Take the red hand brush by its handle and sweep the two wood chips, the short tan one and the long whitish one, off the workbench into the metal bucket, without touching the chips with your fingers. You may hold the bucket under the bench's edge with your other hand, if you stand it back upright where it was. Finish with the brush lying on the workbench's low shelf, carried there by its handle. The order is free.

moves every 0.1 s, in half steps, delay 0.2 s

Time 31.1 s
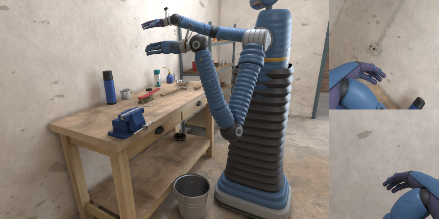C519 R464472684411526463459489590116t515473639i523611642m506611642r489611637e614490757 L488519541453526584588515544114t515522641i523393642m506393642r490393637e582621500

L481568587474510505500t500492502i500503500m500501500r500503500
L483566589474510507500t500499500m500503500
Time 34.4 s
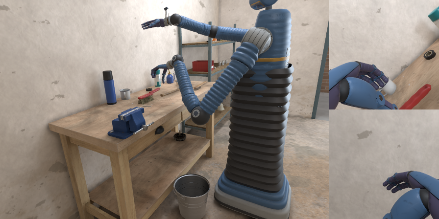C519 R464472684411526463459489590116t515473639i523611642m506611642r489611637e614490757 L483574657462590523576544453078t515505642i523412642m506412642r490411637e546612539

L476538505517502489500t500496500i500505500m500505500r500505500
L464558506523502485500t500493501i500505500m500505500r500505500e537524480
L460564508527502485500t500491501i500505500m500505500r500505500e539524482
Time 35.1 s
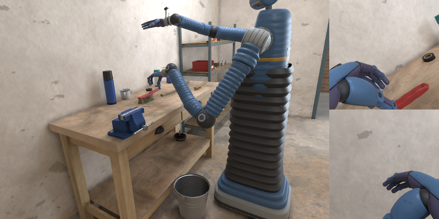C519 R464472684411526463459489590116t515473639i523611642m506611642r489611637e614490757 L474590660475588541581542459061t515496643i523420642m506421642r490419637e555618535

L493534518t500496500i500505500m500505500r500505500
L493528516t500497500i500505500m500505500r500505500
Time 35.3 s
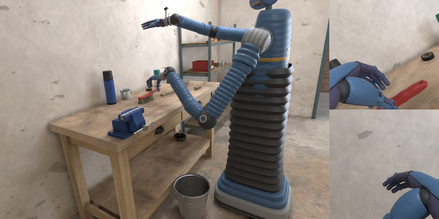C519 R464472684411526463459489590116t515473639i523611642m506611642r489611637e614490757 L472595662476587543581542460055t515493644i523424642m506424642r490422637e557619537

L497516510t500501500i500501500m501500500
Lt500493501i500504499m500502499
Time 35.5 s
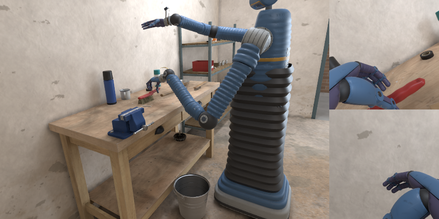C519 R464472684411526463459489590116t515473639i523611642m506611642r489611637e614490757 L471599664476587543581542460049t515491644i523427642m506427642r490426637e558620538

Lt500499500i500501500m500501500
Lt500497501i500503500r500502500
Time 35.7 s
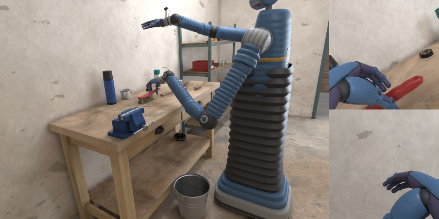C519 R464472684411526463459489590116t515473639i523611642m506611642r489611637e614490757 L470600665476587543581542460047t515490644i523429642m506428642r490428637e558620538

Lt500484501i499510498m500506499r500506500
Lt500498500i500502500m500502500r500502500
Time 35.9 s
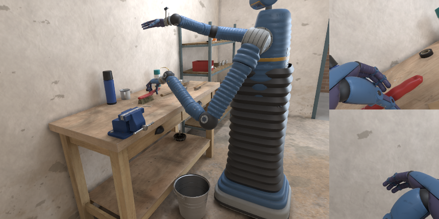C519 R464472684411526463459489590116t515473639i523611642m506611642r489611637e614490757 L470600665476587543581542460043t515488645i523430642m506429642r490429637e558620538

Lt500500499i500503501m500504501r500504500
Lt500508499i501497501m500504501r500505500
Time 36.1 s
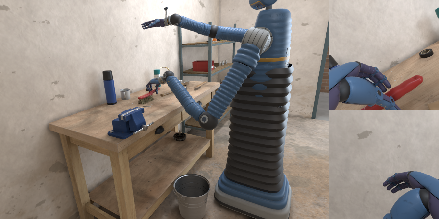C519 R464472684411526463459489590116t515473639i523611642m506611642r489611637e614490757 L471600665476587543581542460030t515480646i522436641m506432641r490432637e558620538

Lm500505500
Lm500506500r500505500
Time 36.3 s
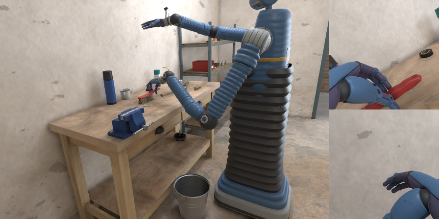C519 R464472684411526463459489590116t515473639i523611642m506611642r489611637e614490757 L471600665476587543581542460035t515484645i523435642m506433642r490433637e558620538

Lm500505500r500505500
Lm500505500r500505500
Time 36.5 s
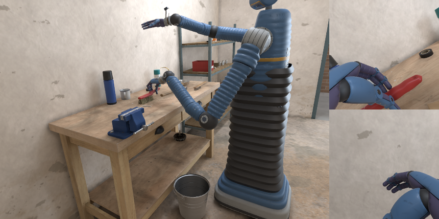C519 R464472684411526463459489590116t515473639i523611642m506611642r489611637e614490757 L471600665476587543581542460036t515487645i523433642m506438642r490438637e558620538

Lm500506500r500505500
Lm500505500r500505500
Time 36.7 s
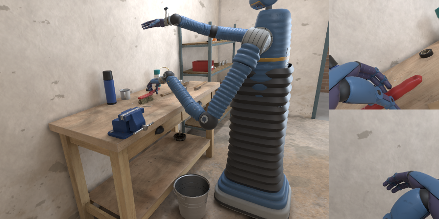C519 R464472684411526463459489590116t515473639i523611642m506611642r489611637e614490757 L471600665476587543581542460035t515487645i523433642m506441642r490440637e558620538

Lt500501500m500506500r500499500
Lt500494501i499503500m500502499r500501499
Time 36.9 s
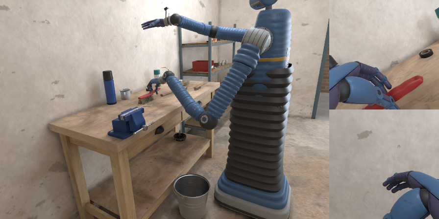C519 R464472684411526463459489590116t515473639i523611642m506611642r489611637e614490757 L471600665476587543581542460033t515487645i523433642m506445643r490443638e558620538

Lt501475501i498512497m500505497r500503499
Lt502458498i498520493m500510494r500505498
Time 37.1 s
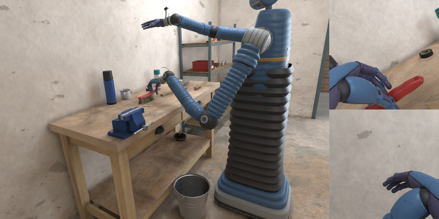C519 R464472684411526463459489590116t515473639i523611642m506611642r489611637e614490757 L471600665476587543581543460033t515488645i523433642m506446643r490443638e558620538

Lt502456495i498519492m499514492r500507497
Lt502457494i498518493m499519491r500508497
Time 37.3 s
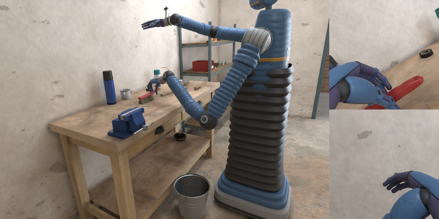C519 R464472684411526463459489590116t515473639i523611642m506611642r489611637e614490757 L471600665476587543581542460023t515480646i522441640m506444643r490442638e558620538

Li498517493
hold
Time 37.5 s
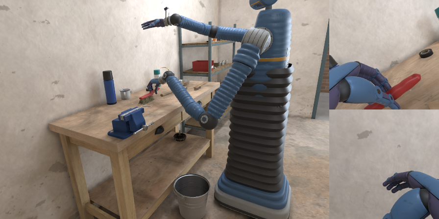C519 R464472684411526463459489590116t515473639i523611642m506611642r489611637e614490757 L470600665476587543581542460020t515478646i522442640m506444643r490443637e558620538

hold
L504472500492500506500
